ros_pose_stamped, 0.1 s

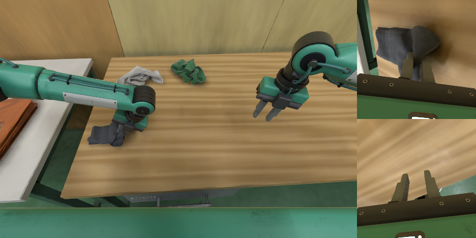R 445 -270 951, 0 9 -100, -32 -94 -8, 30. L 471 219 823, 2 55 -83, -4 -83 -55, 13. Base. Head 0 52. Camera 129 -1 1338, 61 0 -79, 0 -100 0
right_pose: {position: {x: 0.4455, y: -0.2696, z: 0.9507}, orientation: {x: -0.986, y: 0.161, z: 0.008, w: 0.042}}
right_gripper: {position: 0.0301}
left_pose: {position: {x: 0.4713, y: 0.2190, z: 0.8228}, orientation: {x: -0.957, y: 0.025, z: -0.006, w: 0.289}}
left_gripper: {position: 0.0126}
base: {forward: 0.0000, left: 0.0000, turn_left: 0.000}
head: {pan: -0.001, tilt: 0.907}

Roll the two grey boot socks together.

right_pose: {position: {x: 0.4458, y: -0.2696, z: 0.9505}, orientation: {x: -0.986, y: 0.161, z: 0.008, w: 0.042}}
left_pose: {position: {x: 0.4715, y: 0.2214, z: 0.8295}, orientation: {x: -0.966, y: 0.020, z: -0.005, w: 0.258}}
left_gripper: {position: 0.0068}
base: {forward: 0.0000, left: -0.0001, turn_left: 0.000}
head: {pan: -0.003, tilt: 0.907}
